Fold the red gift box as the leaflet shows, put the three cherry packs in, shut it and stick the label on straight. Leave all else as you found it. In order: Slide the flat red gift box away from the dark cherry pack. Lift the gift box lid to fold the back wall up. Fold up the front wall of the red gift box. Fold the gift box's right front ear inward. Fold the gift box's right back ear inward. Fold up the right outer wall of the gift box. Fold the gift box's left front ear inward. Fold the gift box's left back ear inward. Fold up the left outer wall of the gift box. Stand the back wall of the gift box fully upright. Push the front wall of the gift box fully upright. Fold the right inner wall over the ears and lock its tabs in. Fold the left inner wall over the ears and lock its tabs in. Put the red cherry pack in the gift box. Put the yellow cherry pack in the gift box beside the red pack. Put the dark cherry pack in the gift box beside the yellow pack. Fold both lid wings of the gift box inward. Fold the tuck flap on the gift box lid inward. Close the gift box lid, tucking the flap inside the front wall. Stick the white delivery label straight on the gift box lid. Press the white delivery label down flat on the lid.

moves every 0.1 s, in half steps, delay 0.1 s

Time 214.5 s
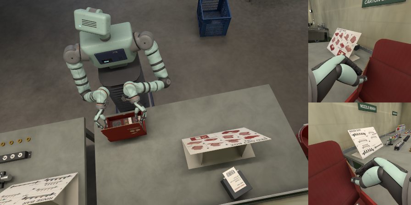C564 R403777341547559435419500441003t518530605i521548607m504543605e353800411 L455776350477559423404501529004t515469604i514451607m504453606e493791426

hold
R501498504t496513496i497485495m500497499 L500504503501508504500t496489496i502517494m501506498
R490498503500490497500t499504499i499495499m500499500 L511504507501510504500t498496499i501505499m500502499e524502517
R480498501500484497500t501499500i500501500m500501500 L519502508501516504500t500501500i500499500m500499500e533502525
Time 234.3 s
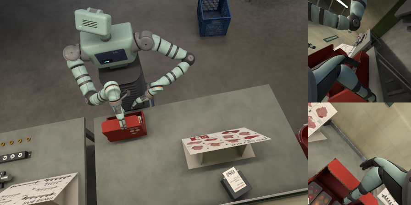C564 R437756343501600493518493402081t513490603i518589604m503589605e381765386 L448798388471594483577534554081t512510603i518412605m503410605e536764452

L496480498526458484500
L495490497527454483500e476520455
L496492495527452483500
L497494497529452482500
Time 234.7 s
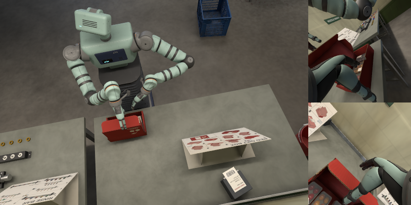C564 R437756343501600493518493402081t513490603i518589604m503589605e381764386 L448796387485599493560515579081t512510603i518412605m503410605e531766443

L496494498529454482500
L496494495529454482500
L496494495526456481500
L497494497524460483500
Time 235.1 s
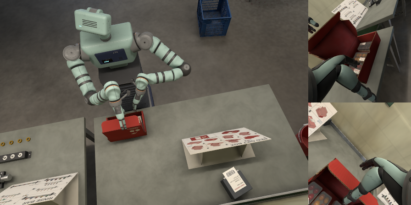C564 R437756343501600493518493402081t513490603i518589604m503589605e381764386 L448795387497599512529489595081t512510603i518412605m503410605e524762426

L499494498521466485500
L499494498511480491500
L500496500503492497500
hold
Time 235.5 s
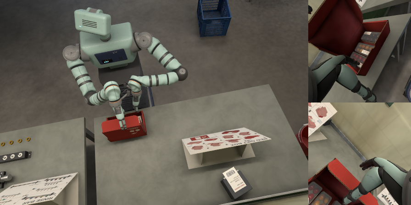C564 R437756343501600493518493402081t513490603i518589604m503589605e381764386 L448795386502597524508476597081t512510603i518412605m503410605e520756419

hold
hold
hold
Lt505498501i500497499
Lt529480501i501488495m500493499
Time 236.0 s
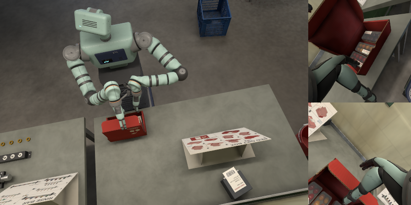C564 R437756343501600493518493402081t513490603i518589604m503589605e381764386 L448795386502597524508476597081t515509604i518411604m503410605e521756419

Lt548455491i503480489m500484496
Lt545432474i504475483m500472489
Lt514424461i504477481m501469483
Lt490443467i502485486m501481488
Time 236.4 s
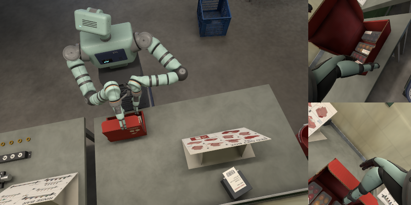C564 R437756343501600493518493402081t513490603i518589604m503589605e381764386 L448795386502597524508476597041t566435575i522385588m503378593e521756419

Lm500491492
Lt487488493i501495495m500496495
Li501497496
Lt495497499
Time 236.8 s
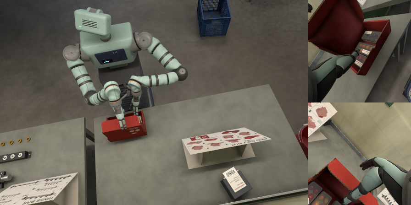C564 R437756343501600493518493402081t513490603i518589604m503589605e381764386 L448795386502597524508476597026t550415563i523380583m504372586e521756419

Li500499498m500499499
Li500499499
L496504498
L494524487t500499499
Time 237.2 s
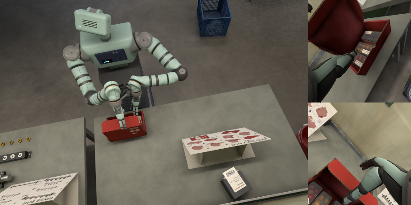C564 R437756343501600493518493402081t513490603i518589604m503589605e381764386 L448795386502597524508476597026t547413563i523379581m504371586e520757419

L492542475t500499499
L490552472
L491550476
L495538488t501500500
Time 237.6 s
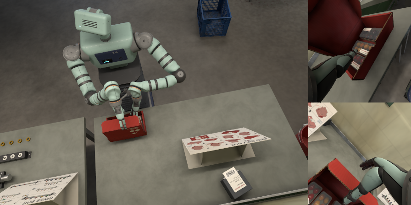C564 R437756343501600493518493402081t513490603i518589604m503589605e381764386 L446807380502597524508476597025t547413562i523379581m504371586e517765420

L499526498
L500520503
L500514503
Lt499500500
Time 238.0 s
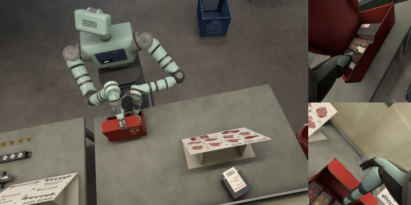C564 R437756343501600493518493402081t513490603i518589604m503589605e381764386 L447811380502597523508477597027t549413562i523379581m504369583e517768422

L496502501
L490502500
L486502499m500503504
L483500498t498499500
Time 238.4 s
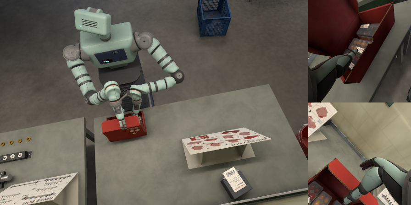C564 R437756343501600493518493402081t513490603i518589604m503589605e381764386 L445812379502597522508478597027t548413562i523379581m502368582e515769421

L484500500m502504505e485508491
L487500500t500500501m503505506e488508495
L490500500t501500500m504505506
L494500502m505506507
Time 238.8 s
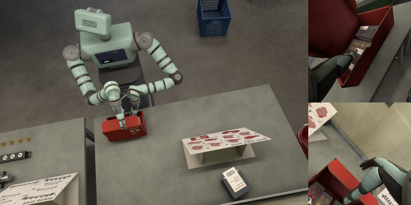C564 R437756343501600493518493402081t513490603i518589604m503589605e381764386 L443812379502598522508478597026t547413562i523379581m501369583e513770420

L497496503m505506507
L500484503t501500500m505507508
L501468504m505507508
L500452503t499500500
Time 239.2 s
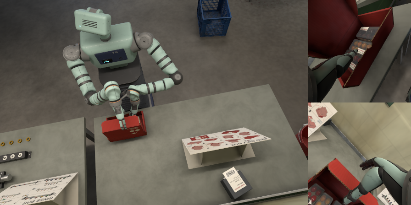C564 R437756343501600493518493402081t513490603i518589604m503589605e381764386 L443808379502597523508477597024t548413562i523379581m506375589e514767419

L499442511m499498498
L502434534m497496495
L504440546m497496495
L503466529
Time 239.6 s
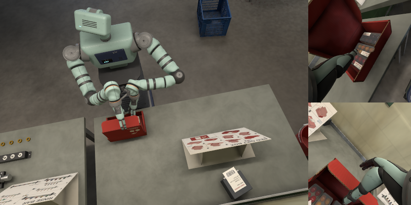C564 R437756343501600493518493402081t513490603i518589604m503589605e381764386 L444796385502597523508477597024t547413562i523379581m504372587e517758416

hold
hold
hold
L497496503
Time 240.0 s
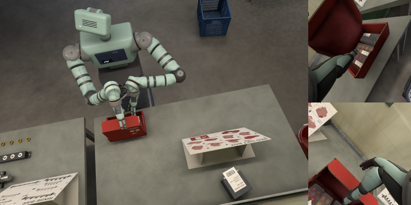C564 R437756343501600493518493402081t513490603i518589604m503589605e381764386 L444795386502597524508476597025t547413562i523379581m504371586e517757416

hold
hold
hold
Lt509506504i499504505m500502502
Lt519528517i497513513m500511509
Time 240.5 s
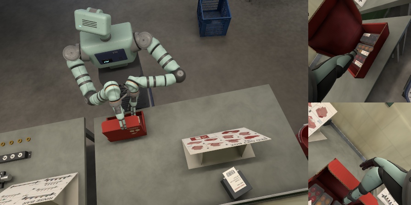C564 R437756343501600493518493402081t513490603i518589604m503589605e381764386 L444795386502597524508476597025t548414563i523380582m504372586e517757416

Lt512553533i496523519m500523516
Lt484572538i496523516m500532516
Lt452574526i498520511m500525511
Lt453550512m500517505
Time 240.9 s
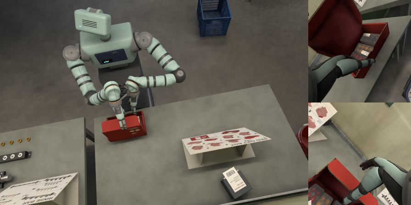C564 R437756343501600493518493402081t513490603i518589604m503589605e381764386 L444795386502597524508476597074t534492606i518407603m504405605e517757416

Lt470528500
Lt489512497
Lt495505498
Lt497502499
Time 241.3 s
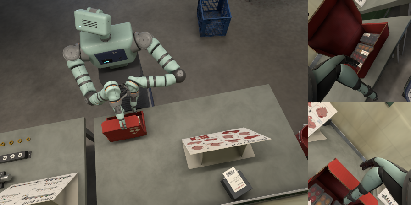C564 R437756343501600493518493402081t513490603i518589604m503589605e381764386 L444795386502597524508476597081t514510603i518411604m504410606e517757416

hold
hold
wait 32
L501498504493512504500
L505498506485526510500
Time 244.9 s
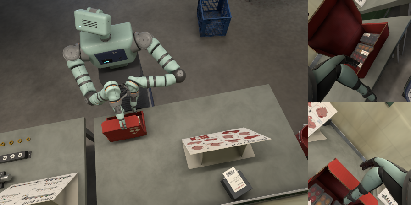C564 R437756343501600493518493402081t513490603i518589604m503589605e381764386 L445795386501598520515480597081t513510603i518411604m504410606e518758417

L508498509479538515500
L510498510473544517500
L512498511471544518500
L510498510471546518500
